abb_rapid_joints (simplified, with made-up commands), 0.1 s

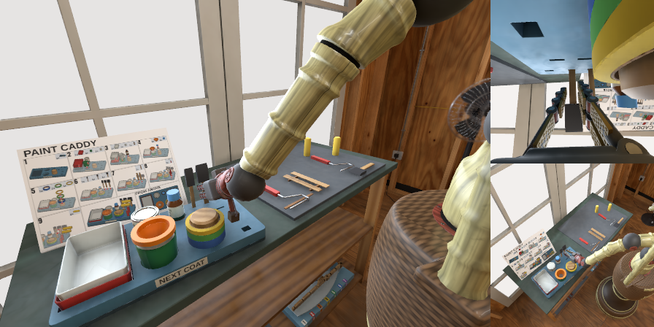R joints -62 -10 96 58 -110 43 143, 482 476 940, 85 24 -47, -27 96 -1, 24. Torso joints 264. Base. Camera -153 516 1278, 89 -24 -38, -27 -96 -4
MoveAbsJ [-62.3,-9.5,96.2,58.5,-110.1,43.3,142.5], v10, fine, tool0;
g_MoveTo 24.4;
Set_torso [264.3];
Set_base [0.0,0.0,0.0];

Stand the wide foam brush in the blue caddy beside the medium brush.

MoveAbsJ [-63.6,-13.0,96.6,62.0,-109.3,43.9,142.6], v150, fine, tool0;
